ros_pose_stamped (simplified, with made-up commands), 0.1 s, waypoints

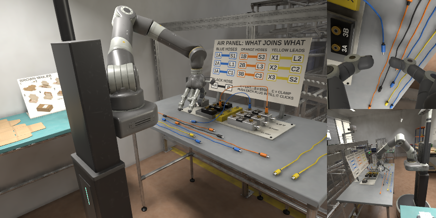R 525 54 106, -3 1 -100, -97 -22 2, 27, tips 0 -27 158, 30 124 157, 0 24 161, -30 124 157. Base. Camera -375 -801 521, 58 75 -32, 77 -63 -8
pose: {position: {x: 0.5251, y: 0.0535, z: 0.1055}, orientation: {x: 0.782, y: -0.624, z: -0.014, w: 0.003}}
gripper: {position: 0.0274}
thumb: {thumb_x: 0.0000, thumb_y: -0.0265, thumb_z: 0.1579}
index: {index_x: 0.0303, index_y: 0.1242, index_z: 0.1574}
middle: {middle_x: 0.0000, middle_y: 0.0242, middle_z: 0.1605}
ring: {ring_x: -0.0303, ring_y: 0.1243, ring_z: 0.1570}
base: {forward: 0.0000, left: 0.0000, turn_left: 0.000}

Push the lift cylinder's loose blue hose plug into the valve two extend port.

pose: {position: {x: 0.5193, y: 0.0585, z: 0.0844}, orientation: {x: 0.797, y: -0.604, z: -0.010, w: 0.006}}
gripper: {position: 0.0267}
thumb: {thumb_x: 0.0000, thumb_y: -0.0266, thumb_z: 0.1578}
index: {index_x: 0.0303, index_y: 0.1243, index_z: 0.1573}
base: {forward: 0.0003, left: 0.0000, turn_left: 0.000}
